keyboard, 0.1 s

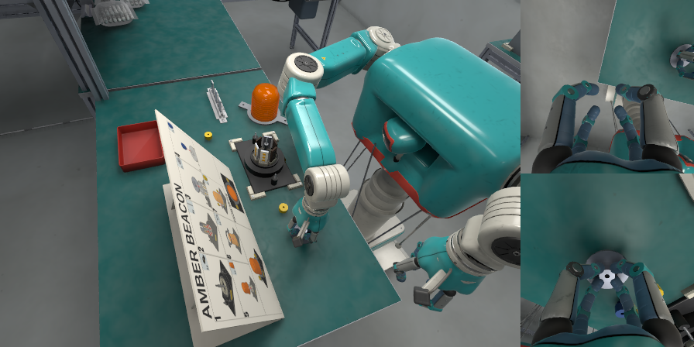R 156 632 290, -1 100 0, -29 0 96, 17, tips 0 -14 122, 15 0 122, 0 16 122, -16 0 122. L 309 466 126, 1 100 0, -98 1 18, 36, tips 0 25 123, 25 0 123, 0 -25 123, -25 0 123. Camera 1398, 6 81 59, 100 -7 0

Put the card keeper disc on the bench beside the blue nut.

R> z3 thumb 0 -4 1 index 5 0 1 middle 0 5 1 ring -5 0 1 L> x1
